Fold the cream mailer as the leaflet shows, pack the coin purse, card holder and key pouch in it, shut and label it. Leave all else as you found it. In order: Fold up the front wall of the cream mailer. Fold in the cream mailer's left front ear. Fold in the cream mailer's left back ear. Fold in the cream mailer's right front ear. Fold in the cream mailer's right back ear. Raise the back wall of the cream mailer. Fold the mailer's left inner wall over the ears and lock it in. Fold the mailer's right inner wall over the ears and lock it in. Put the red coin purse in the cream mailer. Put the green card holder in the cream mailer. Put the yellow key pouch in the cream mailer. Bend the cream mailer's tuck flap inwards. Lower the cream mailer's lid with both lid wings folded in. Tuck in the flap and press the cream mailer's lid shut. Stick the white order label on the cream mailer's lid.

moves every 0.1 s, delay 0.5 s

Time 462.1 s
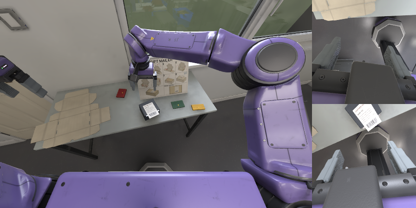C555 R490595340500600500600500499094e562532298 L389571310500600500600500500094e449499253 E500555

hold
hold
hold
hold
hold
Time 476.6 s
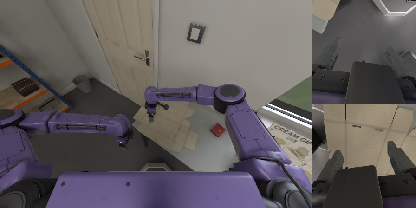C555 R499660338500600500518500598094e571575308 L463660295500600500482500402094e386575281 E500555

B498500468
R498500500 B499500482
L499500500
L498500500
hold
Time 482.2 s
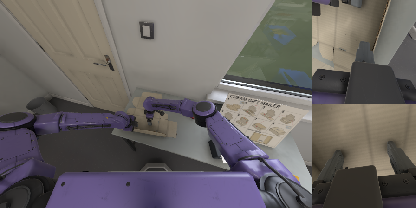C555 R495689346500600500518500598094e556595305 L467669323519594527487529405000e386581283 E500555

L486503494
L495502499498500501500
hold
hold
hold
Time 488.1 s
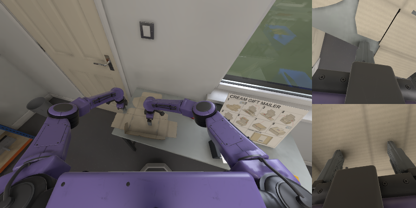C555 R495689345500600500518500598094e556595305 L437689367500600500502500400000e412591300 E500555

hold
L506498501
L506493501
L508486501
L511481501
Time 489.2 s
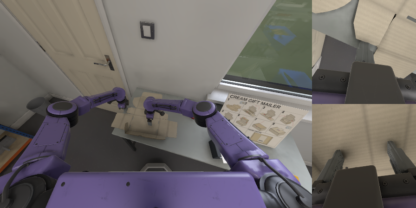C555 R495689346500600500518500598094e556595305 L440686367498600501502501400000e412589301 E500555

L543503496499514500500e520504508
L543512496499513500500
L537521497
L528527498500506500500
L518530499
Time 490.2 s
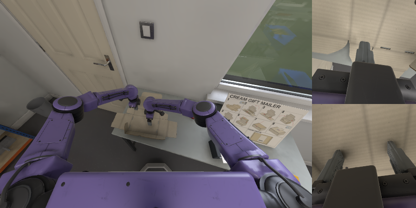C555 R495689345500600500518500598094e556595305 L465681363500600500482500402000e421588305 E500555

L496503447e465488488
R501511499 L490518442499500500540e467496486
R503492498 L488528448499500499540e474504487
R506470495500499500460 L490532460499500499540e484509490
R511452485500499500460e537465512 L494529475499500500540e493511494
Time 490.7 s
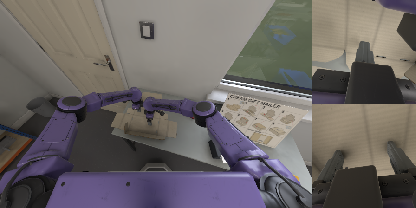C555 R495689346500600500518500598094e555595305 L471678358500600501481501402000e417584304 E500555

R517440473501500500460e546456512 L497523486499500500533
R522447455500500500460e548459508 L500518493
R525458442500500500460e549461503 L500516497
R525472434501500500481e545469499 L500513499
R525483430502500499500e538474497
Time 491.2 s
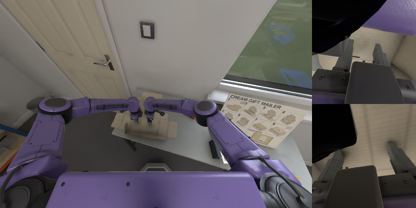C555 R496688344500600500518500598089e558593304 L468684339500600501482501402043e410584299 E500555

R522495427505500499500e526481497
R519505426508500499500e515489498
R516514426511501499500e500497500
R513518431512501499500e491504502
R508515449e489507502
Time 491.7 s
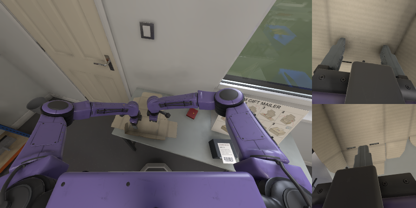C555 R504669327500600502518498598000e578577308 L467689337500600500482500402076e409587300 E500555

R504509470505500500500
hold
hold
hold
hold
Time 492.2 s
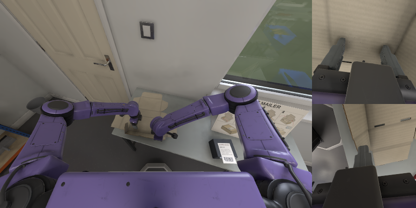C555 R510671302501599513518487597000e581574307 L467689337500600500482500402076e409587300 E500555

R496494523 L495492506
R491486545e503488500 L489472513500499500460
R486479565e504486500 L479455523500498500460
R483477572e500487501 L470446530500495500460
R481483573e493495501 L457458534500491500465
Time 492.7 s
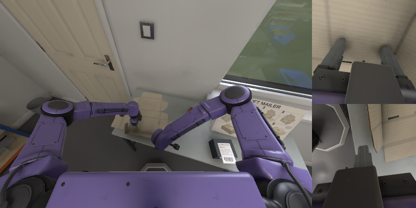C555 R511673294501598518518482597000e579576308 L467689337500600500482500402076e409587300 E500555

R479492574e486505502 L447475538500488500500
R476505573e475514503 L441492543500486500500
R474519571499500500540e467525502 L441506547500486500500
R475534562495500501540e463537499 L450523549500489500500
R479545551491500501540e460546495 L461536547500493500500
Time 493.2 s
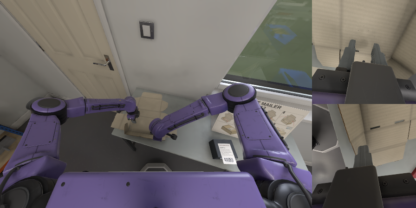C555 R508668308501599517518483597000e579573306 L463680340500600500483500401028e405581297 E500555

R486553534487500502540e461549491 L477542536
R492555520486500502540e464549487 L491540523
R496546509490500502515 L502528510
R498535502 L508516503
R499525499 L511506499
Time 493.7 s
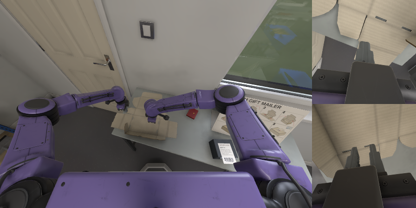C555 R499670335502599515518485597039e571577307 L443675356500600500500500400000e402580295 E500555

R500520498 L512501498
R500514499 L510500498
hold
hold
L506503500499500499500
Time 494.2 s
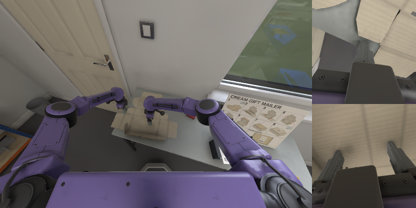C555 R495688344500600500518500598094e557595303 L438688366500600499502499400000e412590299 E500555

hold
hold
R500514499 L506502500
L506500501
L508493500
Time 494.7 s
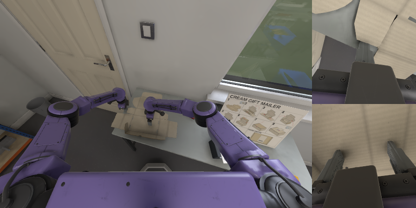C555 R495689345500600500518500598094e557595304 L440688366499600501503501400000e413590301 E500555

L511485500
L516478499
L522475498499501498500e494486501
L530476497499504498500e497488501
L537479496499507499500
L543486495499511499500
L546494495499514499500
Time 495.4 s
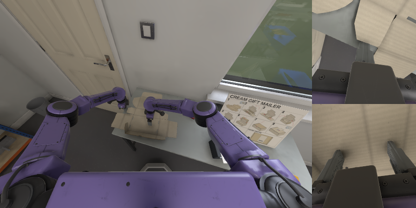C555 R495689345500600500518500598094e557595304 L440686367499600501503501400000e412588301 E500555

L546503495499514499500
L544511496500513499500
L537520496500509500500e524514506
L529527497
L519529499
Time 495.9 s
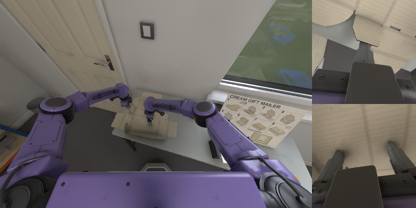C555 R495689346500600500518500598094e556595304 L451676365500600500496500400000e413583302 E500555

L512525499
L512501496
L516478488
L513472474e478477498
L506484458e469480493
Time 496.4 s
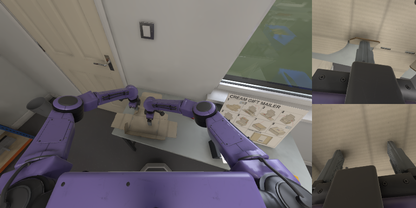C555 R495689345500600500518500598094e556595304 L465680362500600500483500402000e420586304 E500555

L496503445e464490488
R501511499 L489518441499500499540
R503494498 L487528448498500499540
R506474495500500499460e520482508 L490531460498500499540
R510456488500500500460e533470511 L494529475499500500536
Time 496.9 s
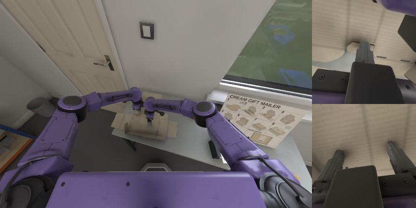C555 R495689345500600500518500598094e556595304 L471680359500600501482501402000e421585305 E500555

R514443481500500500460 L498523486
R518449465500500500460 L500519492
R521460452500500500460e544466504 L500516497
R523472443500500499487e541470501 L500514499
R524480439e539475498
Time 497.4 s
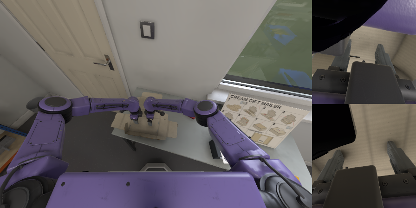C555 R496688344500600500518500598082e559593304 L469684339500600500482500402053e410583300 E500555

R522490437502500499500e531481497
R520500435504500499500e523486497
R516510434507500499500e512494498
R513518435509500499500e502503499
R510523436510500499500e491509501
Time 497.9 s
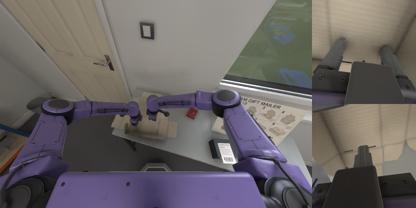C555 R501671333499600501518499598000e574581308 L468689336500600500482500402076e410585301 E500555

R508524440510500499500e486514502
R505519456507500500500
R503511475
hold
hold
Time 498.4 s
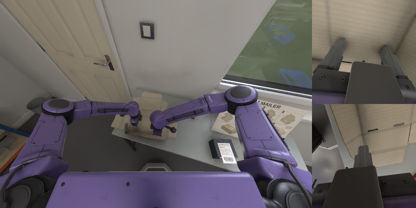C555 R508670309501600508518492598000e582576307 L468689337500600500482500402076e410585301 E500555

hold
hold
hold
hold
R500501503
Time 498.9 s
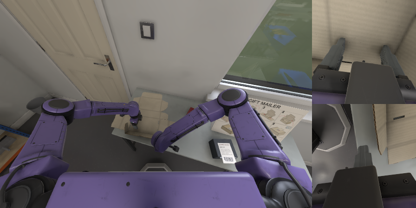C555 R510676292501598517518483597000e578579308 L468689337500600500482500402076e410585301 E500555

R500502504
R500502505
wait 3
R502509507507500499500
R504517511514501498500
R506524514520501498500
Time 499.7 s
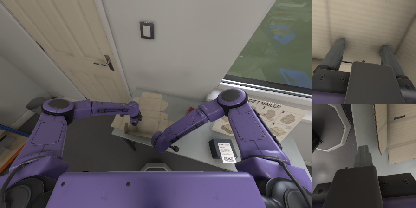C555 R510676292501598517518483597000e578580308 L468689337500600500482500402076e410585301 E500555

R506524517523501499500e479522498
R509519520521500499500e488518498
R512512524517500500500
R513503525511500500500
R512496525
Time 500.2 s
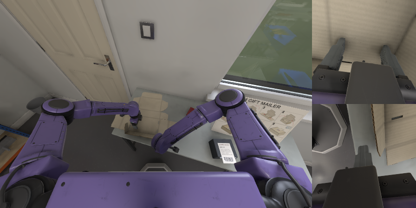C555 R512680295503596527518473594000e575582308 L468689337500600500482500402076e410585301 E500555

R509491525
R506489527
R500488529
R493487531e503488501
R483488530
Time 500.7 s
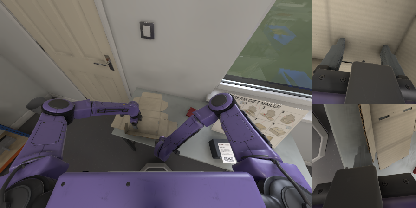C555 R515684301504589546518454587000e572586307 L468689337500600500482500402076e410585301 E500555

R476490528
R473493523
R473496518
R472499512
R471502508
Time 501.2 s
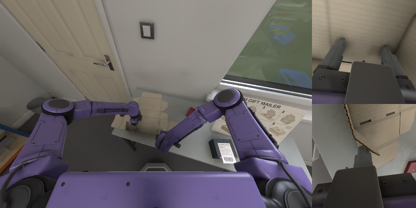C555 R515680312504588547518453586000e575580308 L467689337500600500482500402076e410585301 E500555

R469506502e475511499
R469510496e475514498
R472514490e474518496
R477515486498500500500e478516496
R490502490492500501500e499501500
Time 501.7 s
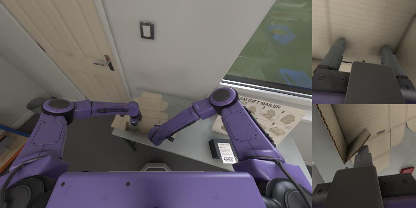C555 R506678317504588547518453586000e570579309 L467689337500600500482500402076e410585301 E500555

R504485495484499502500e522486503
R516469500478499503500e542474504
R523462504474499503500e554471502
R529464511474501504500
R535470521476503504500
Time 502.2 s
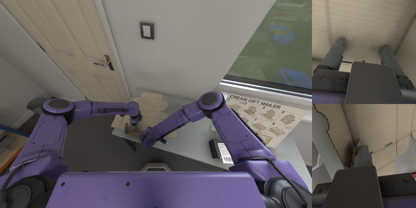C555 R496681315504588547518453586000e561584308 L468689337500600500482500402076e410585301 E500555

R542484535481506503500
R546498546486509502500e542500490
R550509554490511501500e534507490
R550515556492512500500e526512491
R550522556493511500500e519516492
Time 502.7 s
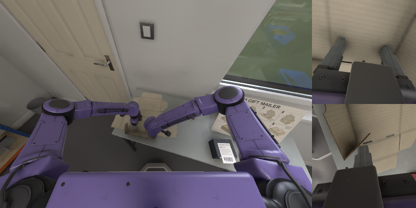C555 R502671315501598521519479596000e573577309 L467689337500600500482500402076e410586301 E500555

R548530554494510500500e511520494
R543541549e502526496
R537549543e496531496
R525549531e490531498
R513544521e486528499
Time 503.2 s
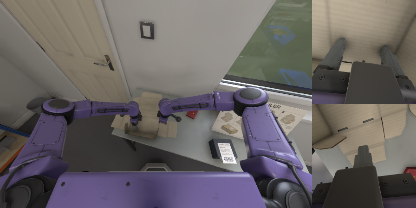C555 R520670331500600504531496595000e589576305 L467689337500600500482500402076e410585301 E500555

R501530511e485519501
R493517507e486511502
R489507505e489505502
R488502504e491503502
R490502504
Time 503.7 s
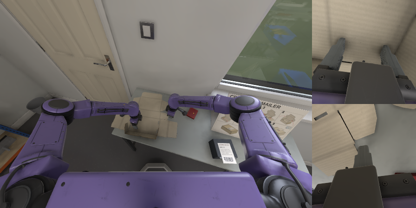C555 R534685347499600499538501593000e590585303 L467689336500600500482500402076e410585300 E500555

hold
hold
hold
R494497503
R493492503
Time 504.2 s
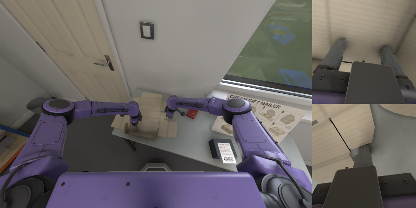C555 R532690349500600500538500593000e585590304 L467689337500600500482500402076e410585301 E500555

R492485503
R489479503500501501500
R484474504
R478472505500500501500
R469473507500497502500e489490505
R461477508500493502500e479495507
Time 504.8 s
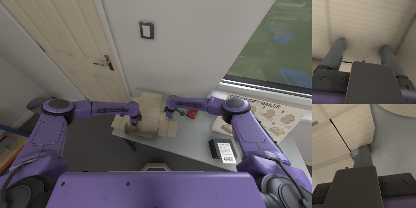C555 R532689349501600500538500593000e585589304 L467689337499600500482500402076e410585301 E500555

R461484510499489501500e473500506
R458491511500486500500e466504505
R457501511500486500500e459511504
R457511511500487500500
R463520509500491500500
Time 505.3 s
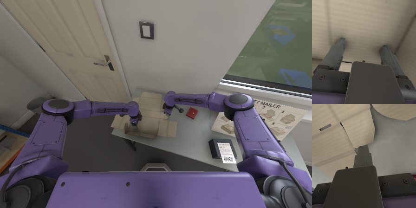C555 R527680350500600500538499593000e584584306 L467689337500600500483500402076e410585301 E500555

R471526507
R481528505
R490527504500499500540
R497517503499500501540
R503506501498500501540
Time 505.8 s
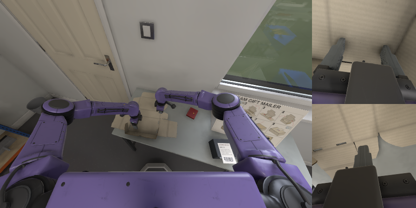C555 R512677353500600500523500597000e572586307 L468689337500600500483500402076e410585301 E500555

R505497500497500501540
R509491499497500501539
R518482495495500501500e527489504
R527474492493500501500e538484504
R525476492
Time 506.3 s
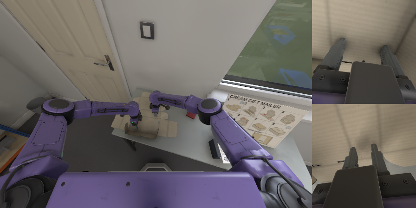C555 R505685355500600500518500598040e560593305 L468689337500600500483500402076e410585301 E500555

R517484495
hold
hold
hold
hold
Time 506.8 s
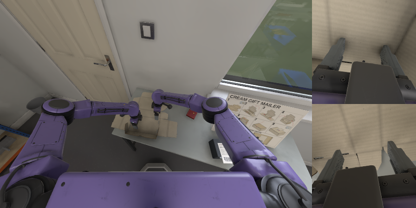C555 R510680353499600494518506598094e570589307 L468689337500600500483500402076e411585301 E500555

R517497492502506499460
R534494483504512498460
R550497479506516498460e560480491
R556505482506517498500e556487488
R551522497504513499500
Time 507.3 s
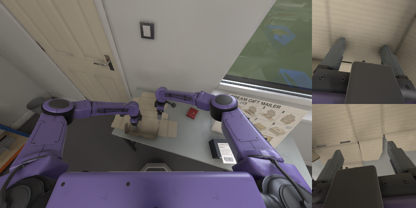C555 R513677351498600492518508598094e572587307 L468689337500600500483500402076e410585301 E500555

R541535511
R525540516501504500460
R511535514500501500460
R500524509500500500467
R493513505
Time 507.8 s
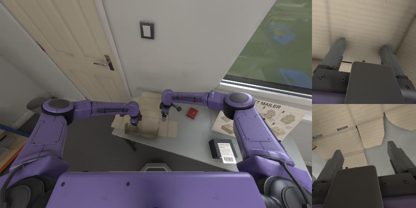C555 R524675346499600498531502595094e586582305 L467689337500600500483500402076e410585301 E500555

R489506505
R488502504
R491501504e494503501
R494501503e497503500
Re498503500
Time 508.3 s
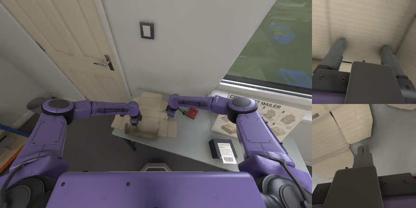C555 R534687349500600500538500593000e588588303 L467689336500600500483500402076e410585300 E500555

hold
hold
R494500503
R494498503
R492491503
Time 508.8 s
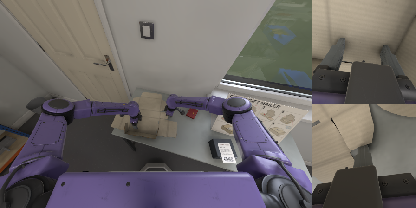C555 R532688350501600500537500593000e585589304 L467689337499600500483500402076e410585301 E500555

R490484503
R484477504
R478474505
R470474507500497501500e488491505
R463477509500493501500
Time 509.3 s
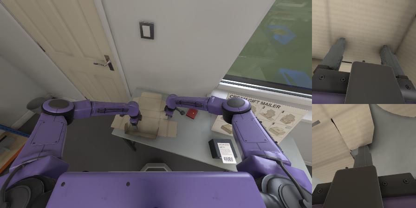C555 R532688350501600500537500593000e585589304 L467689337499600500483500402076e410585301 E500555

R458485510500489501500
R454493511500486501500
R454503511500486501500
R456511511500487501500
R463520509500491500500e458521497
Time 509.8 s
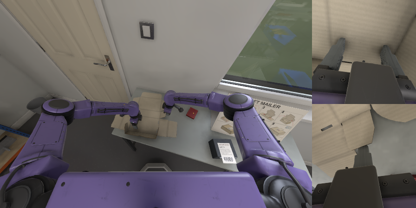C555 R527679351501600500536499593000e584584306 L467689337499600500483500401076e410586301 E500555

R471525507
R481528505
R489527504500499500540
R497518502499500501540
R502506501498500501540
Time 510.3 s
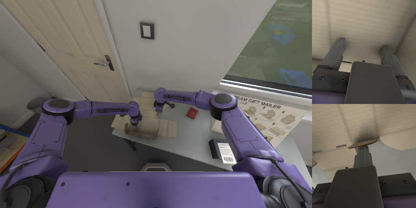C555 R511677354500600500520500598000e571586307 L468689337500600500483500402076e410585301 E500555

R506497499497500501540
R509491499496500501540
R518482495495500501522
R526474492493500501500e536484505
R525476493
